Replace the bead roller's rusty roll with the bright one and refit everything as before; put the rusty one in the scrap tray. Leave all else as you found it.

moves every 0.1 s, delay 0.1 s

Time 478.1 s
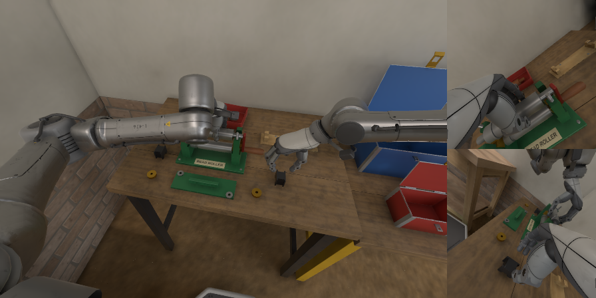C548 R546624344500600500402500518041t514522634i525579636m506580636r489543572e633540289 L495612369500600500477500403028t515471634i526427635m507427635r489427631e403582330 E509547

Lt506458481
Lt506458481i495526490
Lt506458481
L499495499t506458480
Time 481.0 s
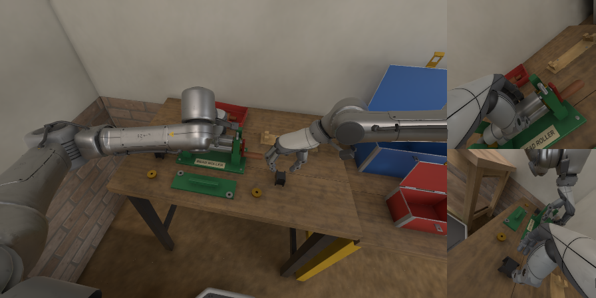C548 R546624344500600500402500518041t514522634i525579636m506580636r489543572e633540289 L495618369499600500475500403028t515471634i525427635m507427635r489427631e402585328 E509547

L499498499t500501500i499499500m500499500
L500498499r500499500
Lt500499500i500499500m500499500r500499500
L499497499t500500499m500499500r500498500
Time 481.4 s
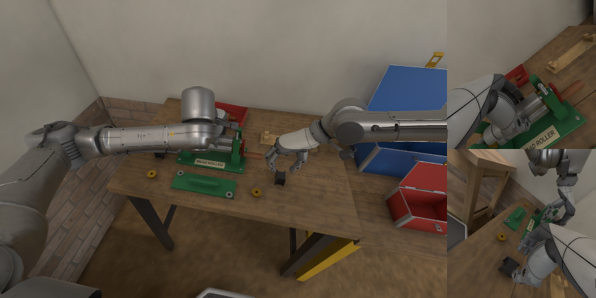C548 R546625344500600500402500518041t514522634i525579636m506580636r489543572e632540290 L495618370499600500475500403033t515474634i524425636m507426636r489426631e402585328 E509547

L499489499t499504499i500495499m500495499r500495500
L499477499t499508500i501491500m500492500r500491500e501485507
L500466498t499508501i501491500m500493500r500492500e502480509
L500459498t499504501i501496500e503476510
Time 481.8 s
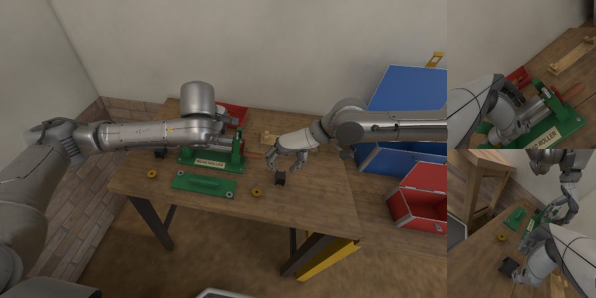C548 R546624344500600500402500518041t514522634i525579636m506580636r489543572e633540290 L495613370499600501475500403041t514478633i524420635m507421635r489420631e403582330 E509547

L492462499500505500500i500501500m500499500r500499500
L480470499500513500500t500497500i500501500m500501500
L467481500500521500500t501496500i500503500m500503500r500503501
L458492500499526500500i500501500m500501500r500504501
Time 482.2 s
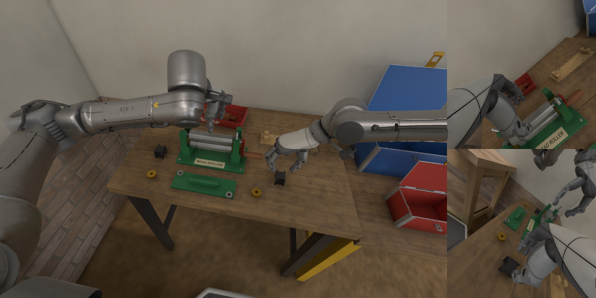C548 R546624344500600500402500518041t514522634i525579636m506580636r489543572e632540290 L492599370499600501469500405049t513482634i525416635m507417636r489416631e397572331 E509547

L453498501499527500500t501490498i500505499m500503499
L453501501500528499500t500499500i500502500m500501500
L454504501500528499500t500495499i500504499m500503499
L454508501499528500500t499504500i500500501m499500500
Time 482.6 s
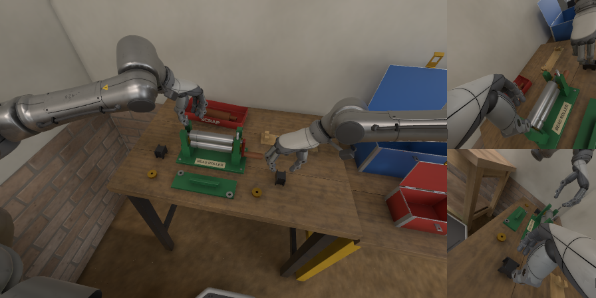C548 R546624344500600500402500518041t514522634i525579636m506580636r489543572e633540290 L473596370499600501432500427038t515474633i525420635m507420635r489420632e376564317 E509547

L455512501499528500500t499503500m499500500
L457516501500528499500m500499501
L461522501500528500500
L466528500499528500500
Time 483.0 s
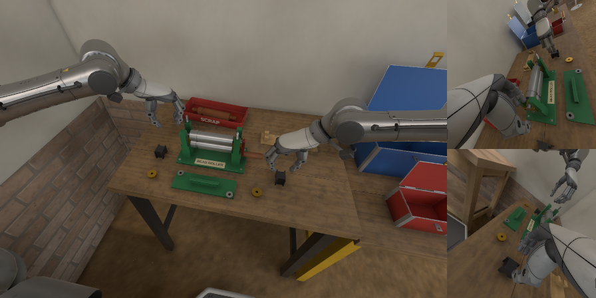C548 R546624344500600500402500518041t514522634i525579636m506580636r489543572e633540290 L453601371500600501408500462041t514478634i525420636m506420635r489420632e364558304 E509547

L473535500499528500500
L481539500500527501500
L489536499500523501500
L495527499500518501500
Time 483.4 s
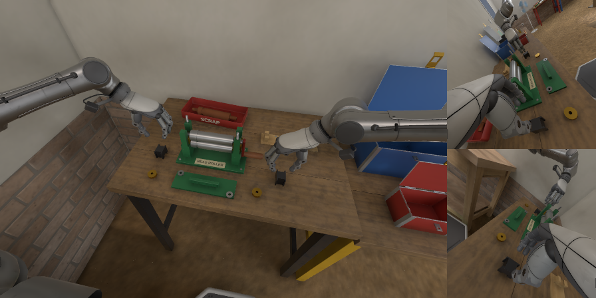C548 R546624344500600500402500518041t514522634i525579636m506580636r489543572e633540290 L441616371501600501400501502042t514478634i525420636m506420636r489420632e365564304 E509547

L499516499500511501500
hold
hold
hold
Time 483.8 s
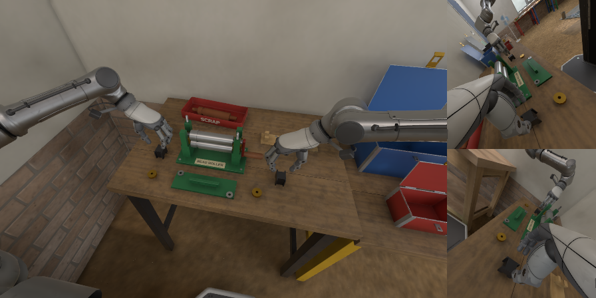C548 R546624344500600500402500518041t514522634i525579636m506580636r489543572e633540290 L440624371500600500402500520042t514478634i525420636m506420636r489420632e368569307 E509547

L500499499
hold
L501500499
hold
hold
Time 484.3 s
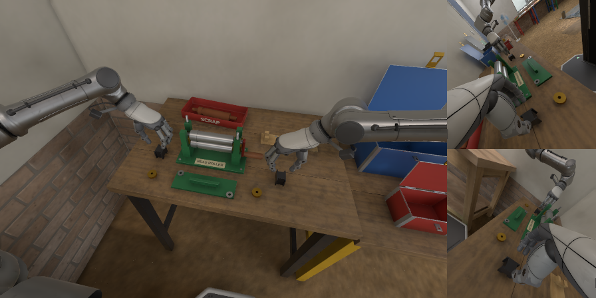C548 R546624344500600500402500518041t514522634i525579636m506580636r489543572e633540290 L440624371500600500402500520042t514478634i525420636m506420636r489420632e368569307 E509547

R501501499 L500500499
R502507498 L500507499
R502514498500499500500 L500514498
R501516499 L500516498
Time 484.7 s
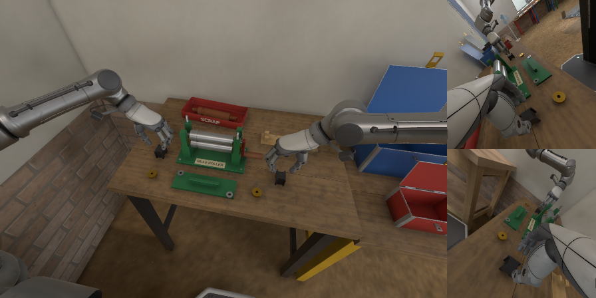C548 R546627344500600500402500518041t514522634i525579636m506580636r489543572e633541290 L440627372500600500402500520042t514478634i525420636m506420636r489420632e368570307 E509547

R501516499 L500516499
R501513498 L500513499
R500509498t500502500i500497500m500498500 L501509499t500499500i500504499m500503499r500503500
R500505498t501505500i500494500m500494500e496502505 L501505499t501496500i500507499m500506499r500506500
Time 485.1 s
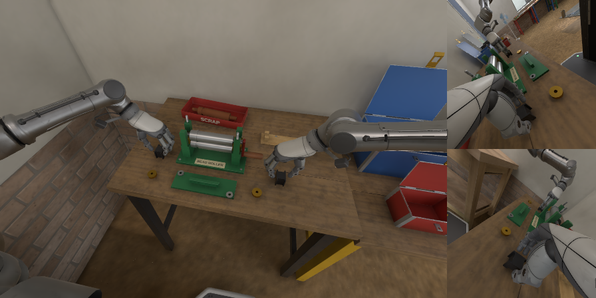C548 R546633344500600500401500517041t514522634i525579636m506580636r489543572e632545291 L440633371500600500402500520041t514478634i525421636m506420636r489420632e369573306 E509547

R500503499t501508500m500491500 Lt501492501i500510500m500509500r500509500
Rt502510500i500494500m500495500 L500500499t502490500i500504500m500505500r500506500
Rt501504500i500494500m500494500 Lt501497500i500499500m500505500r500506500
Rt500500499i500498499m500499499r500500499 Li500502500m500501500r500505499
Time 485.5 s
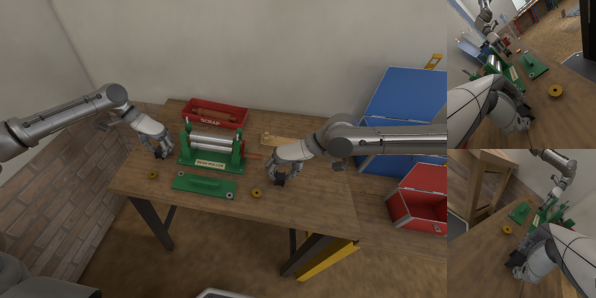C548 R546636344500600500401500517027t515529634i525572636m506572636r489543572e632547291 L440636371500600500402500520027t515471634i525428636m506428635r489428632e370575306 E509547

Rt500507498i500496498m500495498r500500498 Lt500493498i499507499m500503499r500503499
Rt501516496i499493498m500493497r500500497 Lt501484496i499511498m500504499r500503499
Rt502520495i499492498m500492497r500500497 Lt502479494i499511497m500505498
Rt501519495i499492498m500492497r500500497 Lt502480494
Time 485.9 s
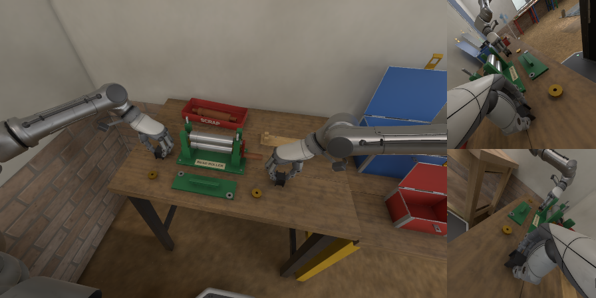C548 R546636344500600500401500517025t515530634i525571635m507571635r489543569e632547291 L440636371500600500402500520025t515471634i525430636m506430635r489430631e370575306 E509547

Rt502519494i499490497m500490496r500500497 Lt502480494i499512496m500505498
Rt502519494r500500497 Lt501480494
Rt502519494r500500497 Lt501480494
Rt502519495m499490497r500501497 L501498498t501480494i498511497
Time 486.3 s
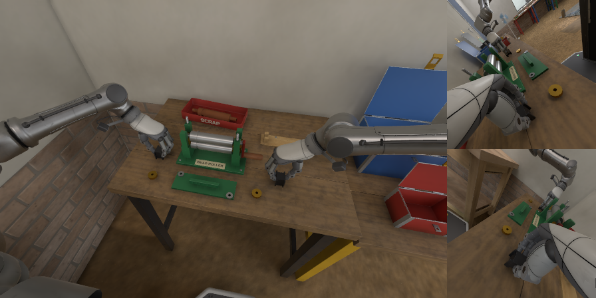C548 R546636344500600500401500517024t515530634i526570635m507571635r489543566e632547291 L440636371500600500402500520024t515470634i526430635m507430635r489430631e370575306 E509547

R500498499t502519495r500501497 Lt501480494
Rt502519494r500501497 Lt501480494
Rt502519494r500501498 Lt501480494
Rt502519494r500501498 Lt501480494
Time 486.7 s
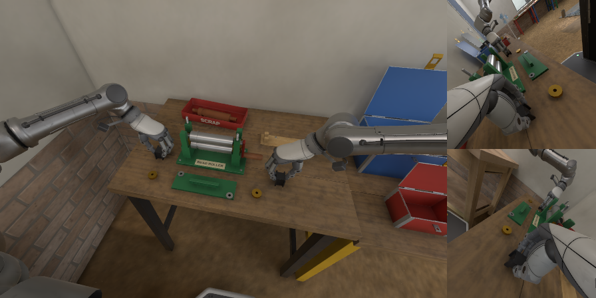C548 R546636344500600500401500517024t515530634i526570635m507570635r489545562e632547291 L440636371500600500402500520024t515470634i525430636m507430635r489430631e369575306 E509547

Rt502519494r500502499 Lt501480494
R500492498t502519494 L501491499t501480494
R500480498t502519494 L501480499t501480494
R499467499t502519494 L501467499t501480494
R498455500t502519494 L502455498t501480494
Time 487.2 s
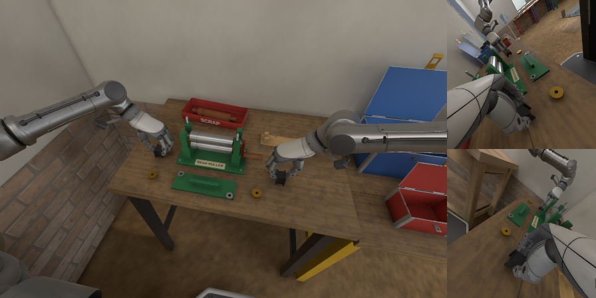C548 R546632344500600500401500517024t515530634i526570635m507570635r489547560e632545290 L440632371500600500402500520024t515470634i525430636m507430635r489430632e369573306 E509547

R496449502t502519494e499474498 L504449499500501500500t501480494
R492449504t502519494e495472501 L506449499t501480494
R488452507t502519494 L511451500t501480494
R482455510t502519494 L515452501t501480494
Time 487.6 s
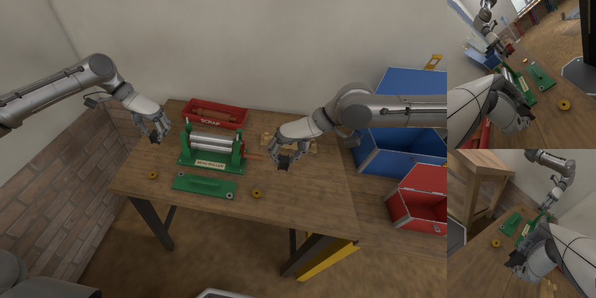C548 R544612346500600500401500517024t515530634i526570635m507570635r489547560e632534289 L441613371500600500402500520024t515470634i525430636m507430635r489430632e368564308 E509547

R476459515t502519494 L522455502t501480494e513485517
R471465518t502519494 L530462502500501500500t501480494r500503499e518489521
R466473521t502519494 L538473503t501480494e523493525
R462482524t502519494 L544486503t501480494
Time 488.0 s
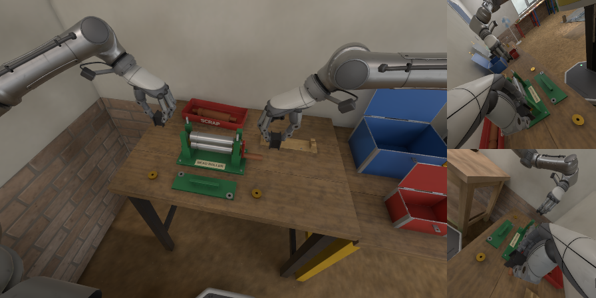C548 R534595352500600500401500517024t515530634i526570635m507570635r489547560e625527295 L451594372500600500402500521024t515470634i525430636m507430635r489430632e373558314 E509547

R459489525501501500500t502519494e463498530 L539497503t501480494
R459496524t502519494e462501529 L525507501t501480494
R466503519t502519494e467506524 L511509499500500499500t501480494
R478510512t502519494e478509516 L503505498t501481494i499512496
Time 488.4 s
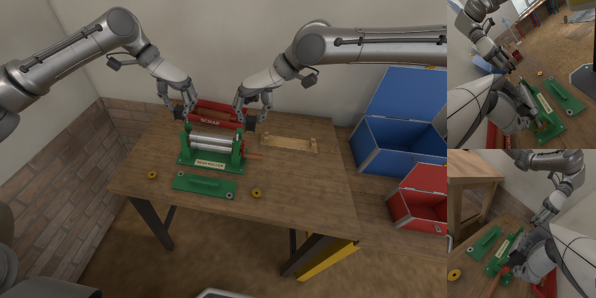C548 R517590363500600499402500518024t515530634i526570635m507570635r489547560e610525307 L466592374499600500402499521024t515470634i525430636m507430635r489430631e381558322 E509547

R490509506t502519494 Lt501481494
Rt502519494 Lt500480494
R502500498t502519494 Lt500480495
Rt502519494 Lt500480495
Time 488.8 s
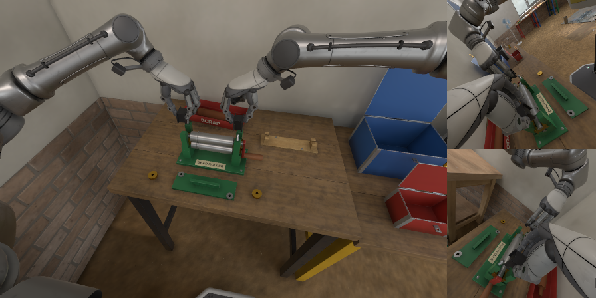C548 R511594367500600500402500518024t515530634i526570635m507570635r489547560e604527311 L467594374500600500402500521024t515470634i525430635m507430635r489430631e382559322 E509547

R501499499t502519494 Lt500480495
Rt502519494 Lt501480494
Rt502519494 Lt501480494
Rt502519494 Lt500480494
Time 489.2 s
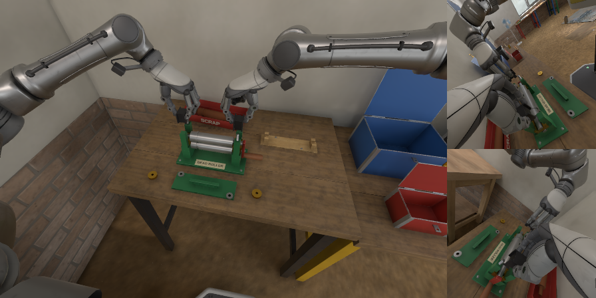C548 R511594367500600500402500518024t515530634i526570635m507570635r489547560e604527311 L467594374500600500402500521024t515470634i525430635m507430635r489430631e382559322 E509547

R502499499t502519494 Lt500480494
Rt502519494 Lt500480494
Rt502519494m499490496 Lt500480494
R500498498t502519494 Lt500480494
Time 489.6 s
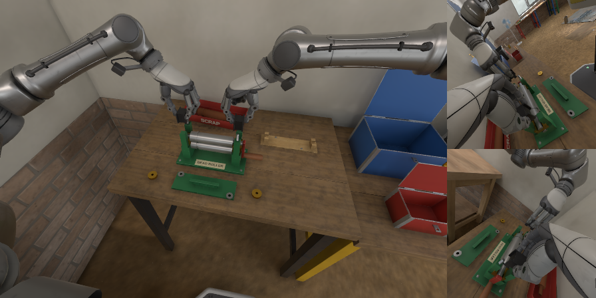C548 R511594367500600500402500518024t515530634i526570635m507570635r489547560e604528311 L467594374500600500402500521024t515470634i525430635m507430635r489430631e382560322 E509547

R500499498t502519494 Lt500480494
R501502498500501500500t502519494m500490496 L501501497502502501500t500480494
R502505497500501501500t502519494 L502505497503503502500t500480494
R502510497500501501500t502519494 L502510497t500480494
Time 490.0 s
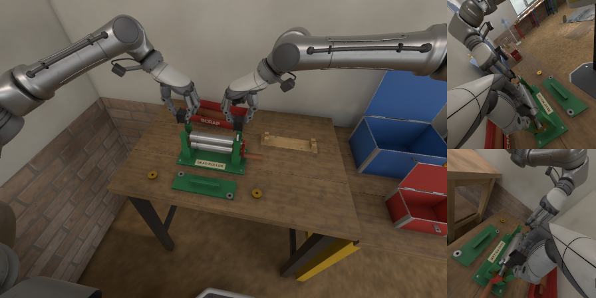C548 R511595367500600500402500518024t515530634i526570635m507570635r489547560e604528312 L467595373499600501403499523024t515470634i525430635m507430635r489430631e382560322 E509547

R502514498t502519494 L502513498t500480494
R501514499t502519494 L501514499t500480494
R500512499t502519494 L500512499t500480494
R500510498t502519494 L500510498t500480494
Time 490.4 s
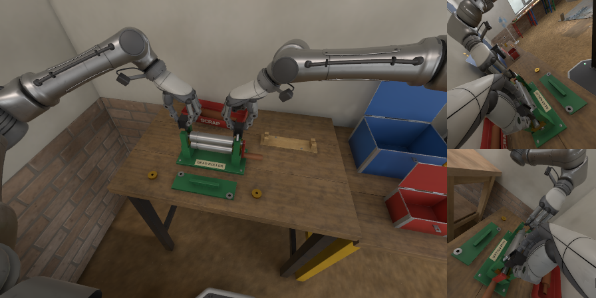C548 R511601367499600500402499519024t515530634i526570635m507570635r489547560e605531312 L467601373499600502403498524024t515470634i525430635m507430635r489430631e382562322 E509547

R501510498t502519494 L501509498t500480494
R501514498t502519494 L501513498t500480494
R501517498t502519494 L501516498t500480494
R501514499t502519494 L501514499t500480494
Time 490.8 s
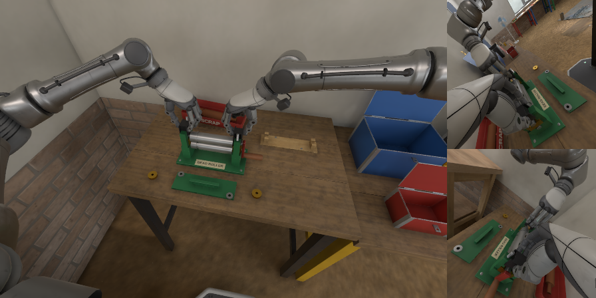C548 R511607367499600500402499519024t515530634i526570635m507570635r489547560e605535313 L467607373499600502403498524024t515470634i525430635m507430635r489430631e382565321 E509547

R501509498t502519494 L501509499t500480494
R501504498t502519494 L501503498t500480494
Rt502519494 Lt500480494
Rt502520494 Lt500480494
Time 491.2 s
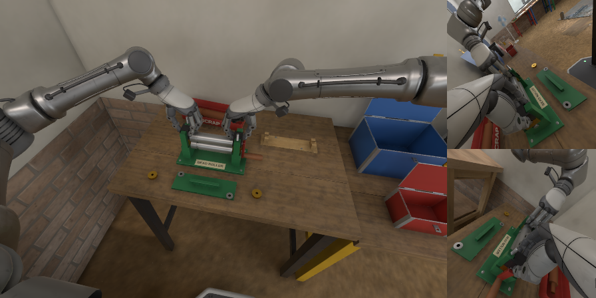C548 R511611367499600500402499519024t515530634i526570635m507570635r489547560e605538313 L467611373499600502403498524024t515470634i525430635m507430635r489430631e382568321 E509547

Rt502520494 Lt500480494
Rt502515496i499493498m500492497 L501499499t500485496i499508498m500503499r500502499
Rt501505499i500498499m500497499 Lt500495499i500503500m500501500r500501500
Rt500499500i500501500m500501500 L501498499t500501500i500499500m500499500r500499500
R500498499 L501497498
Rt500499500i500501500m500501500 L500497498m500499500r500499500
R501497498i500501500m500501500 L500497499t500500499i500499500m500499500r500498500
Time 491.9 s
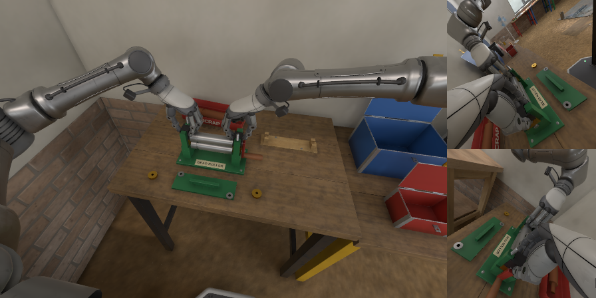C548 R511611367499600500402499519027t515528634i526572635m507572635r489547560e604538313 L467611373499600502403498524027t515473635i525429636m507429635r489430631e382568321 E509547

R501495498t500498500i500503500m500503500 L501495499t500502500i500497500m500497500r500497500
R501485499t499494500i500506500m500507500r500499503 L501485499t499506500i500492500m500494500r500492500
R500474498i500506500r500499506 L501474498t499507500m500493500r500492500
R498468496500503500500r500499506 L501465498t499504500
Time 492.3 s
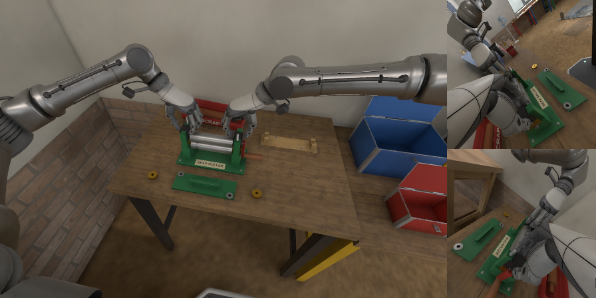C548 R511608367499600500402499519033t515526634i526575635m507575635r489546561e605536313 L467608373499600502403498524033t514475634i525425636m507426635r489426632e382567321 E509547

R494470492500507500500t501504500i500498500m500497500r500498508 L498463496500499500500t500499500i499501500m500499500r500499500
R487483486500515500500t501506500i500496500m500495500e495472497 L484477486499493500500t500501500i499499500m500498500r500498500
R480496480500523499500i500496500m500495500e490473499 L469495474499486500500t500501500
R475503475500527499500t501504500i500496500m500495500 L461507468500483499500i500498500
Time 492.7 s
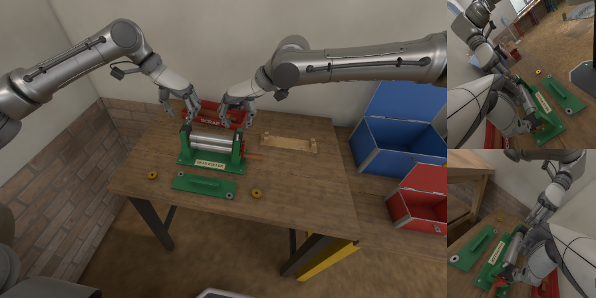C548 R508598364500600500405500531034t515526634i526576635m507576636r489544570e604526311 L464595371498600502402498520040t514478634i525421636m507421635r489420632e378560319 E509547

R474505473500527500500t500503500i500496500 L461513467500483499500
R476509475500527501500t501510498i499495499m499495498r500500499 L466521470499483499500
R478511478500527501500t500499500i500500501m500499500r500499500 L471528473499483499500
R479514480500528501500t500503499i500499500m500498499 L475535478499483500500e478486462
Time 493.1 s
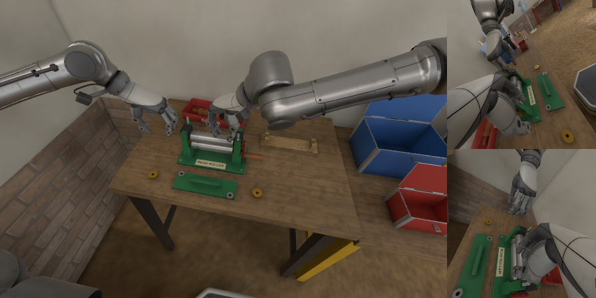C548 R498600354501600500424501565023t515531634i526571635m507570635r489544571e600527314 L448601358499600502400500494043t514479634i525420636m507419635r489418632e361555299 E509547

R479517480501528501500t501512497i499494499m500494498r500500498 L479540482499483500500
R481521481501527500500t500499501i500499500m500501501r500501500 L485544487499483499500
R484525484500527500500m500503501r500500501e460524514 L491545491500484499500
R487528487500528500500e461524513 L496537494500487500500
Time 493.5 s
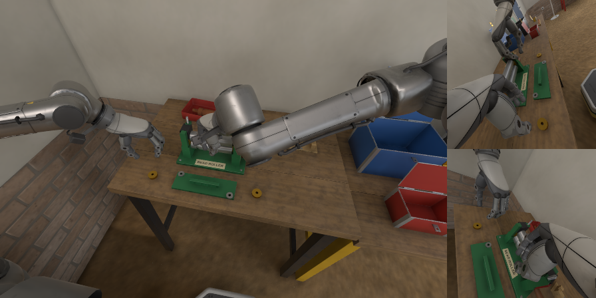C548 R488607346500600500457499590011t517539632i525567635m507566634r489543570e588539321 L439618351500600500405500468044t514479634i525420636m507419635r489418632e353551284 E509547

R491530489500528500500e461527510 L500525497500491500500
R494531492500527499500 L501512499501495500500
R497532494500525499500
R498524496500520499500 L501498499
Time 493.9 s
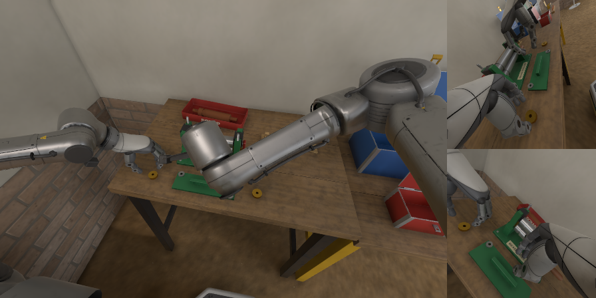C548 R484620342499600500498500600023t515531634i526570636m507571635r489543572e572550325 L438631349501600500411501455044t514479634i525420636m507419635r489418632e352558281 E509547

R500518497500514499500
R501509499500507500500
hold
hold
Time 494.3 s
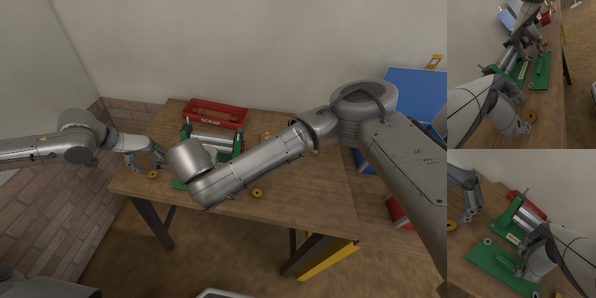C548 R483628341500600500520500598023t515531634i526570636m507571635r489543572e565558325 L438630349501600500411501454044t514479634i525420636m507419635r489418632e353558281 E509547

hold
R501506498
R502514497e498507499
R502517497e497508499
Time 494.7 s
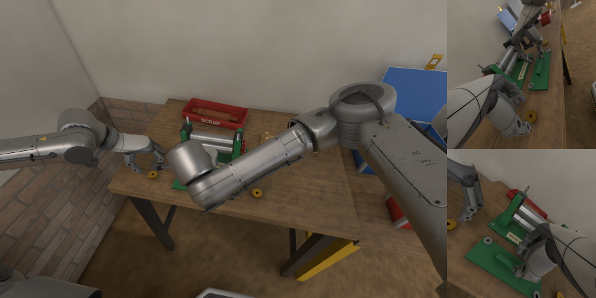C548 R483631341500600500520500598023t515531634i526570636m507571635r489543572e565559325 L438630349501600500411501455044t514479634i525420636m507419635r489418632e352558281 E509547

R501515498
R501513499
R501509499t500503500i500498500m500499500
R501505499t501506500i500495500m500496500
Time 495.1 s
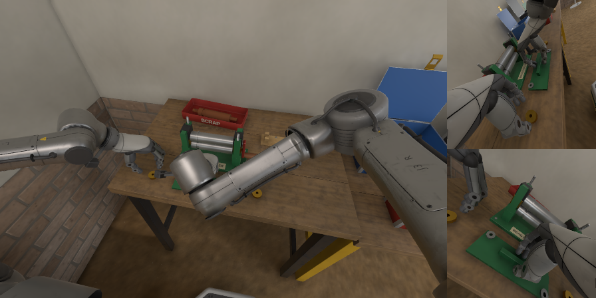C548 R484637340500600500519500598023t515531634i526570636m507571635r489543572e564563325 L438630349501600500411501455044t514479634i525420636m507419635r489418632e352558281 E509547

R501502499t501506500i500494500
Rt501505500i500494500m500495500
Ri500494500m500495500
Rt500500499i500494500m500495500
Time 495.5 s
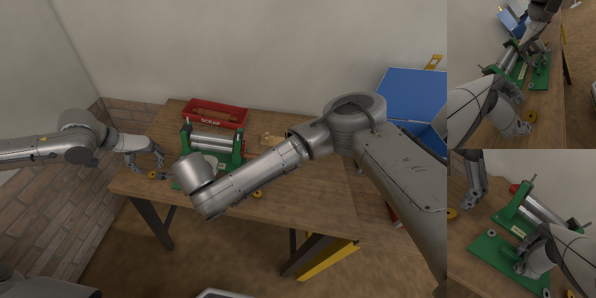C548 R484638340500600500519500598012t516537635i526564636m507566635r489543572e564564325 L438630349501600500411501455044t514479634i525420636m507419635r489418632e352558281 E509547

Ri500499499m500495500
Rm500495500
Rt500501500i500497499m500500499
Rt502521493i498487496m499492495r500501498
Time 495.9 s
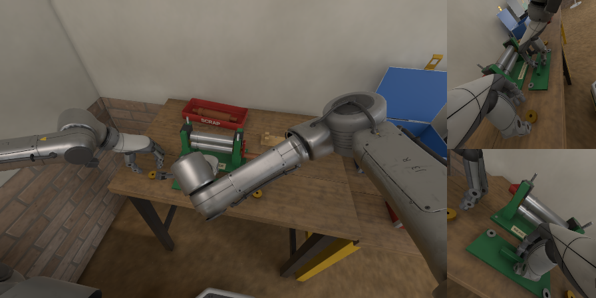C548 R484638340500600500520500598010t516535634i526562635m507561636r489543572e564564324 L438630349501600500411501455044t514479634i525420636m507419635r489418632e352558281 E509547

Rt505539482i495478492m499483490r500500497
Rt508550469i493472486m498476485r500500497
Rt507548469m497477486r500500497
R500498499t507549469i497472485r500500497
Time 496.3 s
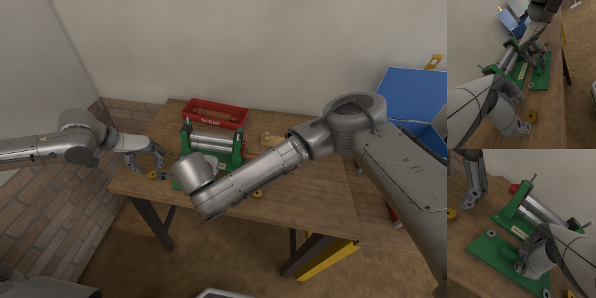C548 R484638340500600500519500598005t517538634i523560636m509560634r489543569e564564324 L438630349501600500411501455044t514479634i525420636m507419635r489418632e352558281 E509547

R500488499t507548469r500500497
R500474500t507548469r500500497
R501457501t507549469i494473485r500501497
R501443501501500500500t507548470r500501497
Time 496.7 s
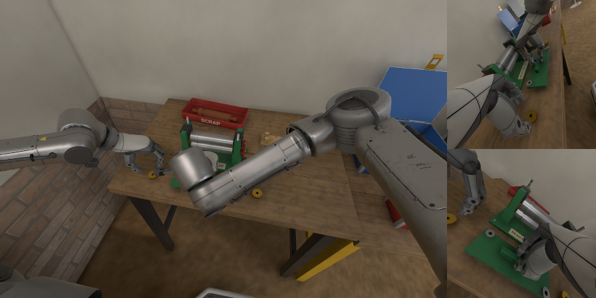C548 R484632340500600500520500598005t517539634i526559636m506560634r489544565e565562324 L438630349501600500411501455044t514479634i525420636m507419635r489418632e352558281 E509547

R501440504t507548470r500501497e503463503
R502441509501500500500t507548470e504462501 Le500504501
R503444515501500500500t507548470i494472485r500501498e507464499
R505447521t507548470e508468498
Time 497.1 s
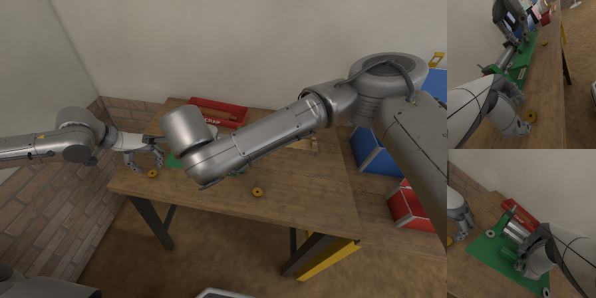C548 R484607344500600501519499598005t517539634i525560636m506560634r489545561e567546326 L438629349501600500411501455044t514479634i525420636m507419635r489418632e352556281 E509547

R507455529501500499500t507548470r500502499e506473497
R508464538t507548470e506479497
R509478545501500500500t506548470e505491498
R509490548t506548470e504497499
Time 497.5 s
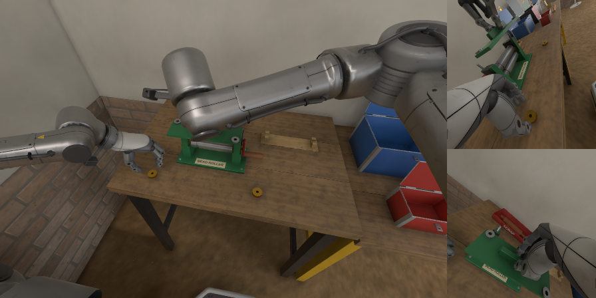C548 R487590358501600502520498598005t517539634i525559636m506560634r489547560e571535324 L438629349501600500411501455044t514479634i525420636m507419635r489418632e352557281 E509547

R508504536502500501500t506548470e500507501
R505511518t506548470e500510501
R502510505t506548470m499477487
R501503499501500500500t506548470
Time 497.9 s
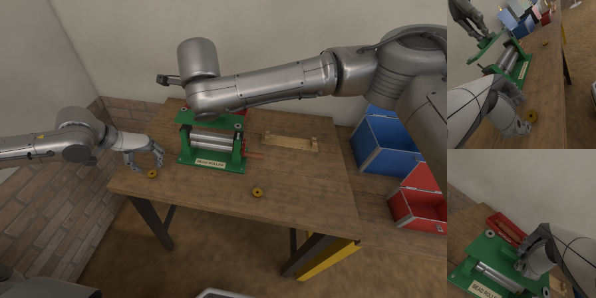C548 R489593371501600503520497598005t517539634i526559636m506560634r489547560e572535324 L438629349501600500411501455044t514479634i525420636m507419635r489418632e352556280 E509547

Rt506548470
Rt506548470m499477486
Rt506548470
Rt506548470
